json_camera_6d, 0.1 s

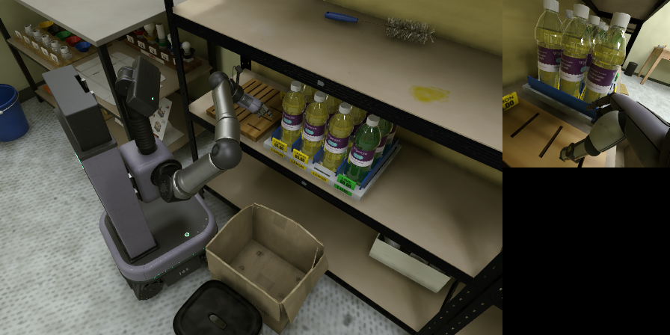R 37 -211 1314, 37 24 90, 76 47 -44, 51, tips 12 -4 104, 12 83 105, 5 37 62, -8 34 55. Base. Camera 1521, 0 -67 -74
{"arm": {"position": [0.037, -0.211, 1.314], "rotation": [0.531, -0.848, 0.008, 0.763, 0.474, -0.439], "gripper": 0.051, "thumb": [0.012, -0.004, 0.104], "index": [0.012, 0.083, 0.105], "middle": [0.005, 0.037, 0.062], "ring": [-0.008, 0.034, 0.055]}, "base": [0.000, 0.000, 0.000]}

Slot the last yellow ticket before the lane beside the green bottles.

{"arm": {"position": [0.081, -0.253, 1.360], "rotation": [0.525, -0.851, 0.003, 0.766, 0.471, -0.438], "gripper": 0.051, "thumb": [0.012, -0.004, 0.104], "index": [0.012, 0.083, 0.105], "middle": [0.005, 0.037, 0.062], "ring": [-0.008, 0.034, 0.055]}, "base": [0.000, 0.000, 0.000]}
